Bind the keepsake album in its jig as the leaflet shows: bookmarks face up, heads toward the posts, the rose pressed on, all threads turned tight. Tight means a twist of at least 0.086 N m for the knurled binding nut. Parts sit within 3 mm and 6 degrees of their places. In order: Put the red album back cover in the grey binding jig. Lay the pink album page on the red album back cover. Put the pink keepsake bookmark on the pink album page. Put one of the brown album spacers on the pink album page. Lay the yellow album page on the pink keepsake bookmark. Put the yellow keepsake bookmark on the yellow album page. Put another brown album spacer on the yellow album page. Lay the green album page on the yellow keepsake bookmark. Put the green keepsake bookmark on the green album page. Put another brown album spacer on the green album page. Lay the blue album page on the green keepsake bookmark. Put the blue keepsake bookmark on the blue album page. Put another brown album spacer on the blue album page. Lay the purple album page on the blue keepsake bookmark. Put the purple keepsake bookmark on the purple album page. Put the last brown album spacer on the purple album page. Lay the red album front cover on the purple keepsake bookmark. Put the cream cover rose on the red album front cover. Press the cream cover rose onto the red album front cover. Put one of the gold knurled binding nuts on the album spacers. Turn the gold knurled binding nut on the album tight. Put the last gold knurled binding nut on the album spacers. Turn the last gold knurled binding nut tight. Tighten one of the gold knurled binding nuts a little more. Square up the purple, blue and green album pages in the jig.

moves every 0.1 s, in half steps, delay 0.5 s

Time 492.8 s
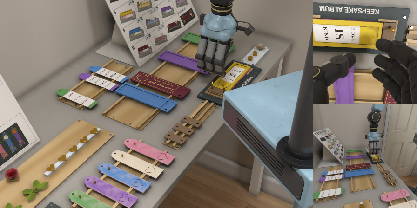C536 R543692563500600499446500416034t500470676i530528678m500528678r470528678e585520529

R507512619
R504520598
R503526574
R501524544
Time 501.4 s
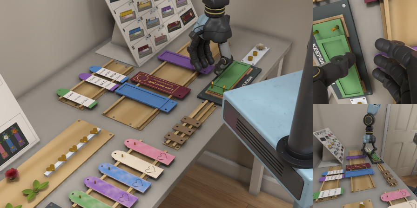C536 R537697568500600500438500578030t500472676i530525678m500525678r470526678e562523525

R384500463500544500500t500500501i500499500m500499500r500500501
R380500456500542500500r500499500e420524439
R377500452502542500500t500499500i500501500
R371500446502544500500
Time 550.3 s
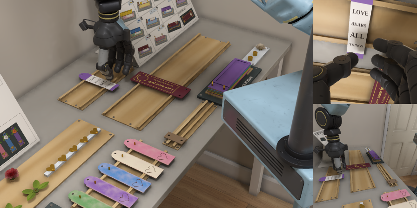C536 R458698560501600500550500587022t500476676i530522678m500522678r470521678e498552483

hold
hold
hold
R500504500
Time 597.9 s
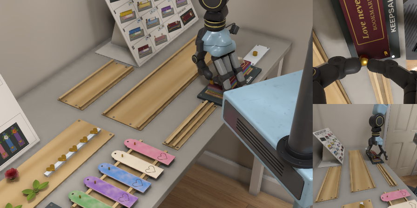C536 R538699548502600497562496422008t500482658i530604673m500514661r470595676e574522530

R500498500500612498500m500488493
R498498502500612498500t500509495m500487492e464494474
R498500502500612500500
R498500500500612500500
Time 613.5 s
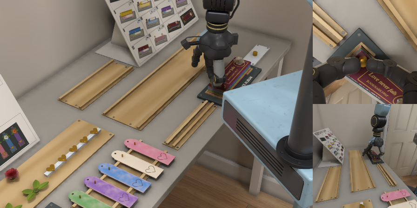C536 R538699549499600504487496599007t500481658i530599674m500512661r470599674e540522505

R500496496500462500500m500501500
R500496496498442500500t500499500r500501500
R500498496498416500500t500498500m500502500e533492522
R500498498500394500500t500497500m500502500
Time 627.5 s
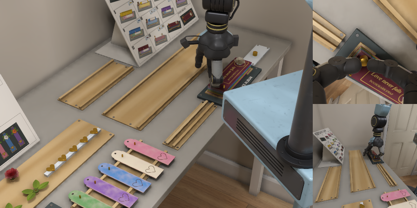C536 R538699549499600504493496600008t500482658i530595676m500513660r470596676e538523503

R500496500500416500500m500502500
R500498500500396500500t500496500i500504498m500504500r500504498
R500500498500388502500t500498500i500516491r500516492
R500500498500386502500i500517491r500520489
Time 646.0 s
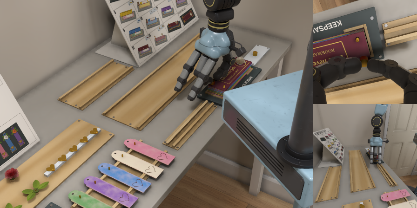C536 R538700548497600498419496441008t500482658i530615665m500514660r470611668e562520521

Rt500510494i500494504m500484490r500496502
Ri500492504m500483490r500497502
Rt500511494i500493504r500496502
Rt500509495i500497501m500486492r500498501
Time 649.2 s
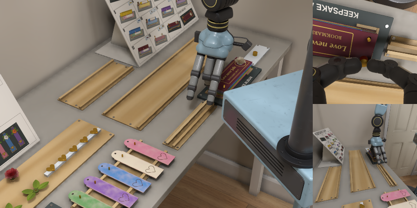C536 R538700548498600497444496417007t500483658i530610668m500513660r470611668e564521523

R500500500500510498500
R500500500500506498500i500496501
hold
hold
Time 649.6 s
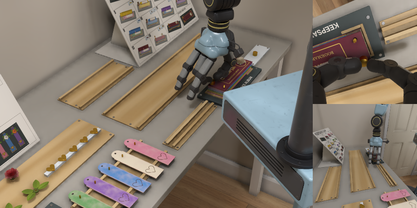C536 R538700548496600498414496449007t500483658i530601674m500513660r470601674e560520520

hold
hold
hold
R500498500500494500500t500508496m500487493
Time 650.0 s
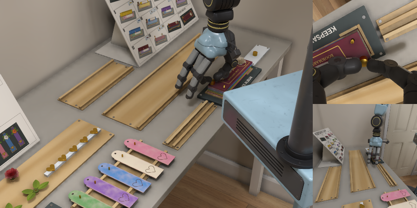C536 R538700548497600498411497454007t500483658i530595676m500513660r470598675e559520520

R500498500500486500500t500502499m500497498
R502496500500472500500t500499500m500501500
R502494500500454500500
R502496500500432500500t500498500m500502500
R500498502500416500500t500498500
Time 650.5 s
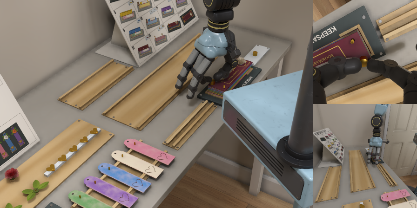C536 R538700548497600498412497453007t500483658i530594676m500513660r470598675e559520520

R500500502500408502500t500496500i500502499m500504500r500502499
R500502500500410502500t500496500i500504498r500503498
R502504500500424500500t500499500i500514493m500503500r500514491
R500504500500444500500t500504500i500529482m500497500r500525482e503504510
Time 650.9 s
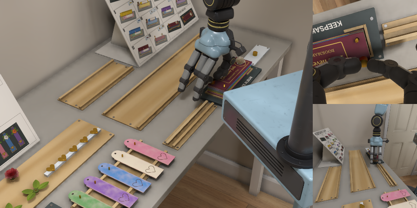C536 R538699548497600498427497432008t500482658i530594676m500514660r470598675e561520520

R500502500500472500500t500507500i500526483m500495500
R500500500500498500500
R500500500500510500500t500502500m500495500
R500500500500518500500t500501499m500496498r500501499
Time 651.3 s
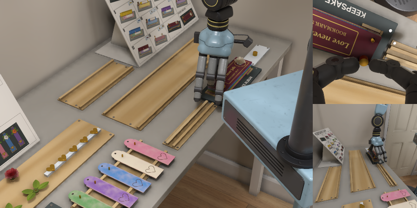C536 R539699548499600497488497401016t500478658i530599674m500517660r470602673e567521525

R500502500500532500500t500505496i500499501m500489493r500496504
R500502500500550500500t500510493i500496504m500483489r500493506
R498500500500574500500t500512493i500492506m500481488r500492506
R498500500500590500500i500491507m500480488r500492506
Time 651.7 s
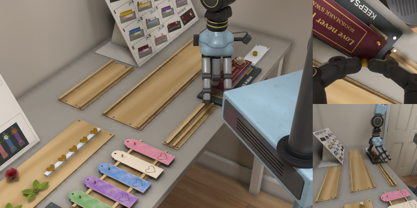C536 R538699549500600497498497400008t500483659i530622659m500514661r470624657e567521526

R498500500500582500500i500492506r500492506
R498500500500564500500i500492505r500492505
R500500500500540500500i500493505r500492505
R502500500500522500500i500494504r500492505
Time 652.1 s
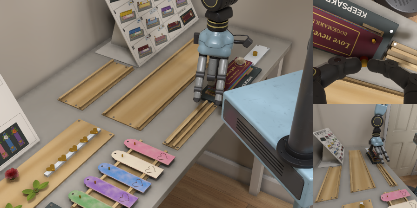C536 R538700548498600497463496407008t500482658i530618663m500514661r470618662e565521524

R502500500500510500500i500494504r500492505
R500500500500506500500i500498501r500492505
Rr500491504
Ri500500499r500494503
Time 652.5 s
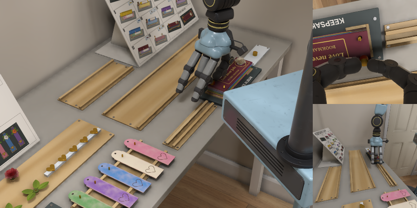C536 R538699549497600498426496433008t500482659i530609669m500514661r470610668e562520522

Ri500498501r500495502
Ri500497502
Rt500510494i500497502m500485491
R500502498t500503498i500499500m500495497r500501500
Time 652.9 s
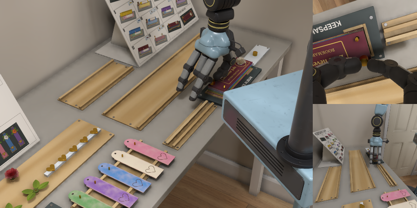C536 R538699549497600498421496439008t500482659i530604673m500513661r470601674e562520521

R500502498498496500500t500499500i500502499m500501500
R500500498498486500500
R500500498500476500500i500502499
R500498498500468500500t500499500
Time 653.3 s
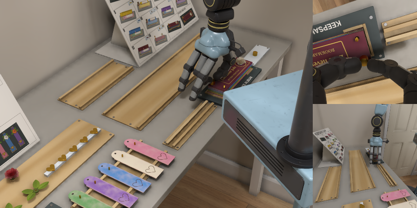C536 R538699549497600498421496439008t500483659i530602674m500514661r470595676e562520521

R500498500500466500500t500497500m500503500
R502500502500478500500t500494500m500505500
R500500500t500497500i500509494m500505500r500512493
Ri500513491r500517490
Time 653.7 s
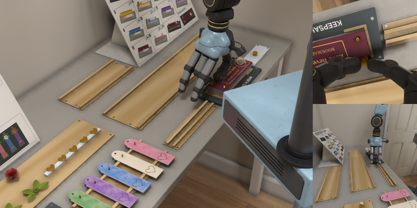C536 R538700548497600497425496434009t500482658i530604672m500514661r470596676e562520522

Rt500501499i500517488r500520487
R502498500i500513490m500501499r500516489
R502492502t500498499i500509493m500502499r500512491
R504484504500502500500t500498500i500504496r500508494e503490482
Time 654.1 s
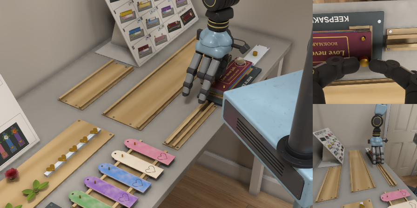C536 R538699548498600497439496421017t500478659i530605672m500518661r470598675e564520523

R515476521500514500500i500504496r500505496e513486481
R528474540500530500500e525486490
R548482565500548500500i500503497
R563492584500562500500
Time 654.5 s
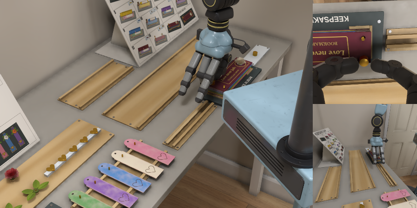C536 R538699548498600497439496421018t500478658i530621660m500520660r470620661e564520522

R574498601500574500500
R581500611500582498500i500503497
R587504616500586498500
R585510616502586498500
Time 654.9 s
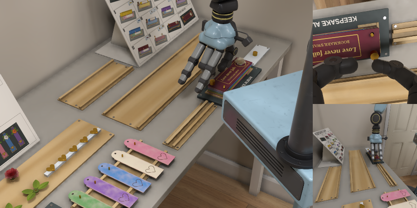C536 R542694554497600497428496431021t500477658i530621660m500521660r470625657e567518520

R581518609502582500500i500503497e501538554
R574526601502576500500e494544558
R561532584500562498500i500503497e495546556
R548534565500548498500i500503497e497542548
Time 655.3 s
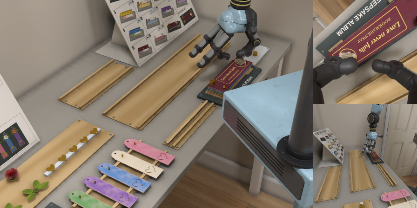C536 R558694576496600499402496480022t500476658i530620661m500521660r470625657e573520526

R530528540502528498500i500503497
R513518517502512498500
R502508504502504500500i500505496
R500504500i500506495
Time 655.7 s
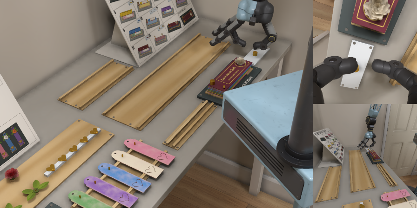C536 R575698598496600501407496538022t500476658i530618663m500521660r470625657e574528538

hold
Ri500505496
R498498500i500505496
Ri500505496
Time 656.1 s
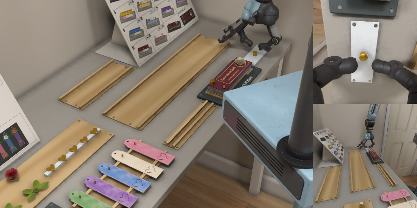C536 R580703606497600501416497554022t500476658i530616665m500521660r470625657e574535546

Ri500503497
R498498500
Ri500502498
hold
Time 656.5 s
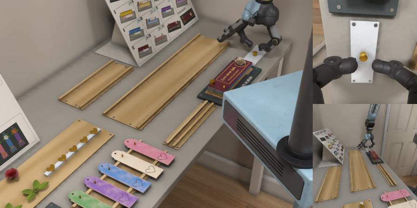C536 R581703606497600502416496554022t500476658i530620661m500521660r470625657e574535546

hold
R502506500
R504512502t500502500m500498500
R506518502500500498500i500499500m500498499
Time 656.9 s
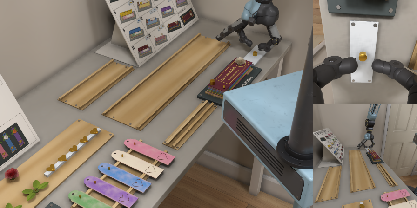C536 R580703606497600502416496554022t500476658i530624657m500521660r470625657e574535546

R504522502t500503499i500495504m500495498r500497502
R500520500t500502500i500501500m500498500r500500499
R502516500t500504500m500496501r500501499
Rm500497501
R500502500t500504500m500496500
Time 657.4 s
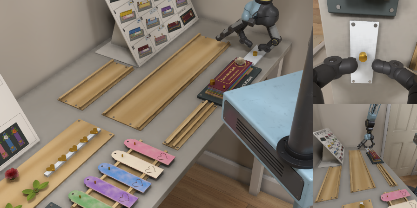C536 R581705606497600502416496554021t500477658i530625657m500521660r470625657e574536547

Rt500504500m500495500
Rt500504500
R500494500t500500499m500498499r500499501
R500490500t500501498i500496504m500496497r500496503
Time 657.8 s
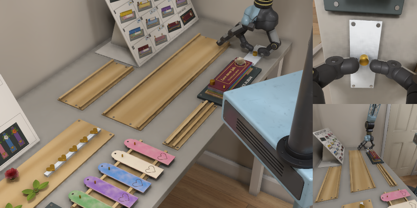C536 R581709606498600502416497554014t500480658i530624657m500517660r470624657e574538550

R500484500t500501498i500493506m500496497r500494505
R500480500t500504498m500494497r500493506
R500482500t500505498i500494505m500494497r500492506
R500486500i500493505m500493497r500492506
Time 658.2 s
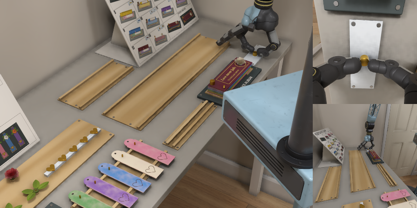C536 R581708606497600502416497554009t500482658i530624657m500515660r470625657e574538549

Rt500506497i500492506m500492496r500492505
Rm500491496r500492505
Rt500507497i500493504m500490495r500492505
Rt500506497i500494504m500491496r500492505
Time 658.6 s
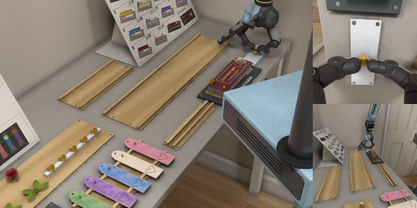C536 R581705606497600502416497554009t500482658i530618662m500514659r470619662e574536547

Rt500504498i500493504m500494497r500492505
Ri500493504r500492504
Ri500496502
Ri500496502
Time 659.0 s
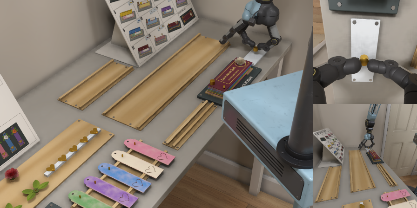C536 R581704606497600502416497554008t500482658i530611668m500514660r470609668e574535546

R500500498
Ri500497501
hold
hold
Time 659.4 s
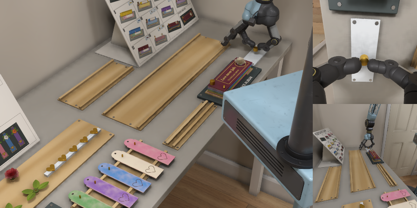C536 R581704606497600502416497554008t500482658i530604672m500514660r470601673e574535546

R500490500
R500480498500498500500
R497466492500488500500
R491460481500476500500
R484458469500462500500i500499501
R477462458500448500500t500505497i500498501m500492496r500499501e510464461
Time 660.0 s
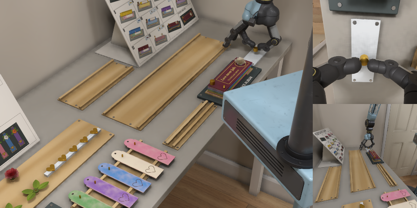C536 R581703606497600502416497554008t500482658i530598674m500514660r470598675e574535546

R471476448498434500500i500497501m500491495r500498501e514468465
R468490440498424502500t500506497m500490495e520476473
R464498434498416502500t500507496i500498501m500489494r500498501
R460498427500410502500m500488494
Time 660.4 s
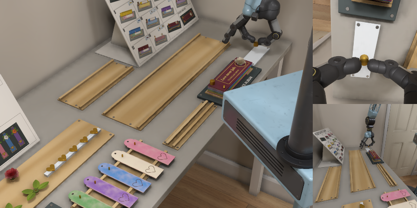C536 R580696603497600502410497544008t500482658i530598674m500514660r470598675e575531542

R457498421500404500500
R457498419500400500500r500499500
R455500419498398500500m500488493
R455500419498398502500
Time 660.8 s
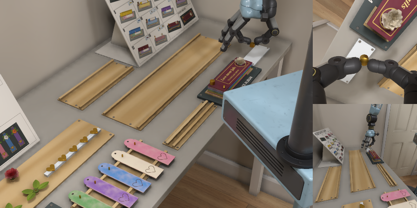C536 R574692592496600500400496495008t500482658i530595676m500514660r470596676e579524534

R457500419498400502500
R459498421498402502500e493488480
R460498427498408500500e487490481
R462500433500416500500e491492483
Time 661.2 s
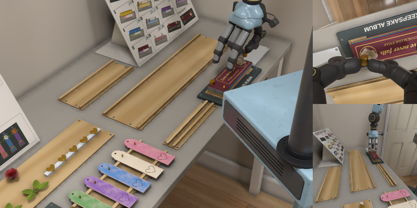C536 R565692575498600498428497430008t500482658i530595676m500514660r470595676e582520529

R468502440500426502500e493496488
R473502446498436502500e498498494
R477504458498450500500e504502504
R484508471498462500500e505506512
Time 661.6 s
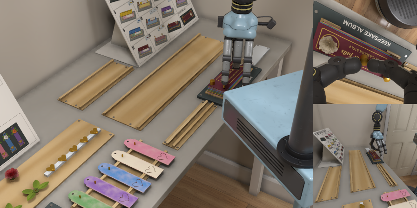C536 R556692559500600497494497400008t500482658i530595676m500514660r470594676e582517524

R491508483500478502500e505506514
R495508492500490502500e505506512
R498504496m500490494e505504508
Rt500504498i500499500m500493496r500499501
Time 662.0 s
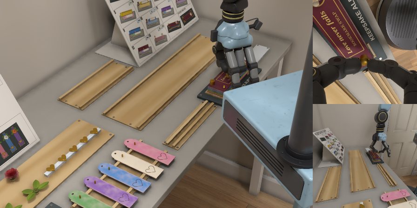C536 R549692545502600497548496412008t500482658i530595676m500514660r470595676e580516521

Ri500501500m500494497r500501500
Ri500502499
Rr500502499
R500504500i500502499r500502499
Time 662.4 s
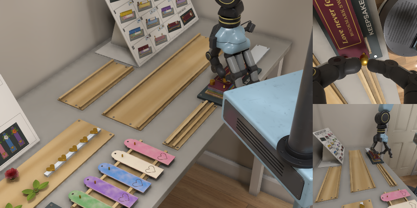C536 R547694543502600497558497418008t500482658i530595676m500514660r470595676e581516523

R500510498
R498512498500500498500
R498510500
hold
R500502500
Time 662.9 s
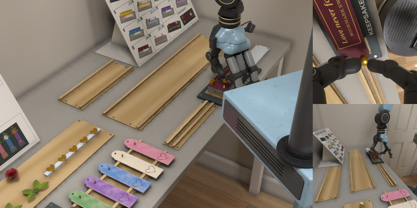C536 R547694543501600497557497418008t500482658i530596676m500514660r470596676e581517524

hold
hold
hold
R500502500
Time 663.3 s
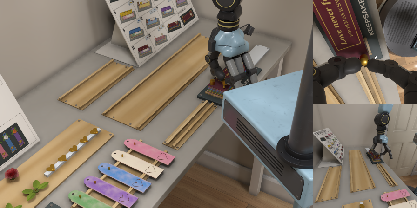C536 R547696543502600497557496418008t500482658i530597675m500514660r470597675e578518525

hold
R498506500
R500508500
R500508500
R500506500
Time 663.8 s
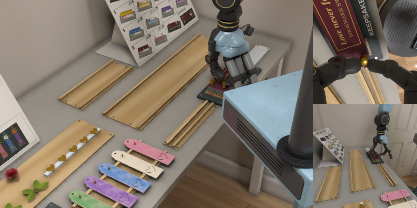C536 R547696543502600497557496418008t500482658i530597675m500514660r470597675e578518525

R500506500
R500504500
R500502500
Rm500493496
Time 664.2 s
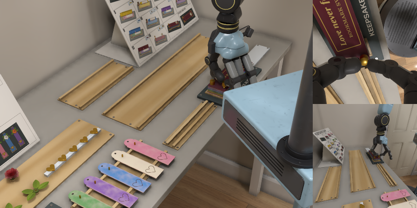C536 R547698543502600497557496418008t500482658i530597675m500514660r470597675e577519526

Ri500499500
Rr500499501
Ri500498501
hold
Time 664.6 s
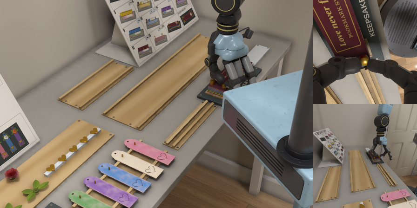C536 R547699543502600497557496418008t500482658i530597675m500514661r470597675e576520527

hold
R500498500500524500500
R500498500502552500500
R500498500502580500500t500505498m500491495r500499500
R500498500500600500500t500506497m500490494
R500498500500608500500m500489493
R498498500500610500500t500507496m500488493
R498498500500610500500t500508496m500487492
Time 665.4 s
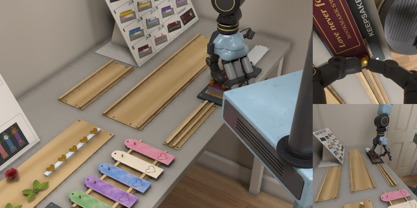C536 R547699543502600497547496412008t500482658i530595676m500514661r470596676e576520527

R498500502500610500500
R500500500500608500500e471498480
R500498500500608500500
R498498500500610500500
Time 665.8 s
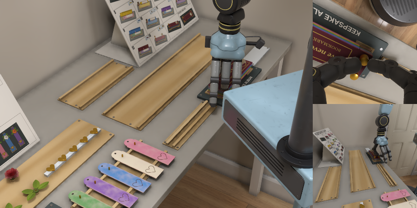C536 R546699543499600497467497406008t500482658i530595676m500514661r470595676e571518523

R498498500500610500500
R498498500500608500500
R500498500500608500500
R500498500500610500500
